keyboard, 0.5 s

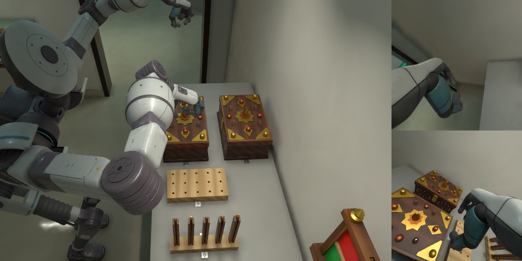R -19 857 845, 1 100 0, 100 -1 7, 38, tips 22 18 143, 22 98 145, 9 54 93. L -53 755 1364, -1 100 0, -72 -1 -69, 10, tips 24 -37 133, 26 -79 135, 9 -54 93. Base. Camera 1130, 2 74 67, 100 -2 0

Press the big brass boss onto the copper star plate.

esc
